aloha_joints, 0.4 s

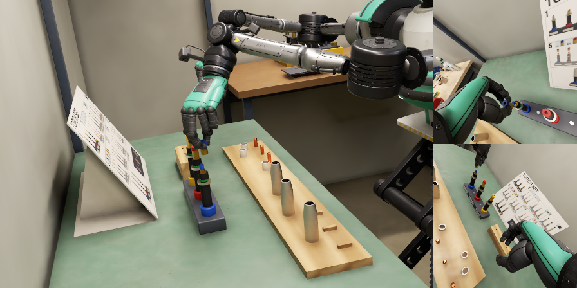R joints 87 72 -66 103 91 -68 -1, 530 -288 182, 0 0 -100, 85 52 0, 29, tips 15 25 124, 23 69 126, 6 69 125, -10 40 66, -21 39 59. L joints 98 14 -80 66 50 -102 88, 639 82 176, -1 0 -100, -74 -68 1, 7, tips 15 -36 124, 24 -57 125, 5 -58 125, -10 -43 56, -22 -42 51. Torso joints 249. Base. Camera 774 1106 519, -15 -93 -32, -97 20 -12
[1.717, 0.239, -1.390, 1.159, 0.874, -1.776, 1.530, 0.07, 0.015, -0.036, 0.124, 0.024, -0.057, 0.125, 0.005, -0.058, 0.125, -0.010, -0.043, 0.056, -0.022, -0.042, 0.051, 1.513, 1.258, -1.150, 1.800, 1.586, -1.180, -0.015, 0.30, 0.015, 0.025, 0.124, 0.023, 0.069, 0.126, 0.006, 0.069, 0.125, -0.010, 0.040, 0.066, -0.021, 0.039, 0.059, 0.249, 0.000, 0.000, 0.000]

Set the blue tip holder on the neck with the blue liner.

[1.702, 0.217, -1.399, 1.091, 0.852, -1.754, 1.541, 0.00, 0.016, -0.046, 0.121, 0.023, -0.052, 0.123, 0.005, -0.053, 0.123, -0.011, -0.042, 0.057, -0.022, -0.042, 0.051, 1.513, 1.259, -1.150, 1.800, 1.588, -1.180, -0.016, 0.30, 0.015, 0.025, 0.124, 0.023, 0.069, 0.126, 0.006, 0.069, 0.125, -0.010, 0.040, 0.066, -0.021, 0.039, 0.059, 0.249, 0.000, 0.000, 0.000]
